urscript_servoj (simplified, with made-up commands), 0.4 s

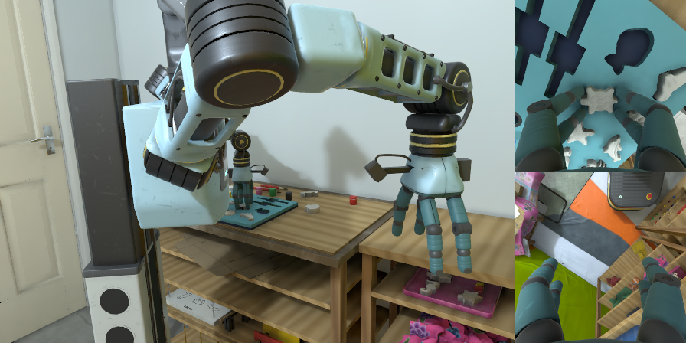R joints -27 123 30 113 117 -78 -54, 412 -292 213, 0 0 -100, 0 100 0, 112, tips 19 -66 131, 19 66 131, -19 66 131, -19 -66 131. L joints 51 138 -92 133 -88 49 -107, 147 503 44, 1 0 -100, -19 -98 0, 42, tips 18 29 130, 19 -29 131, -19 -29 131, -19 29 131. Torso joints 658. Base. Camera 153 -816 452, 3 97 -22, 100 -4 -4
right: servoj([-0.4751, 2.1385, 0.5195, 1.9773, 2.0366, -1.3586, -0.9398])
right: rq_move(0)
right: set_thumb([0.019, -0.066, 0.131])
right: set_index([0.019, 0.066, 0.131])
right: set_middle([-0.019, 0.066, 0.131])
right: set_ring([-0.019, -0.066, 0.131])
left: servoj([0.8894, 2.4052, -1.6136, 2.3233, -1.5419, 0.8615, -1.8676])
left: rq_move(159)
left: set_thumb([0.018, 0.029, 0.130])
left: set_index([0.019, -0.029, 0.131])
left: set_middle([-0.019, -0.029, 0.131])
left: set_ring([-0.019, 0.029, 0.131])
set_torso([0.658])
set_base([0.000, 0.000, 0.0000])

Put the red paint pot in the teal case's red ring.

right: servoj([-0.4800, 2.1417, 0.5201, 1.9762, 2.0361, -1.3546, -0.9390])
left: servoj([0.8949, 2.3505, -1.4457, 2.2887, -1.4523, 0.9914, -1.8309])
left: rq_move(200)
left: set_thumb([0.018, 0.023, 0.130])
left: set_index([0.019, -0.021, 0.130])
left: set_middle([-0.019, -0.020, 0.130])
left: set_ring([-0.019, 0.021, 0.130])
set_torso([0.659])
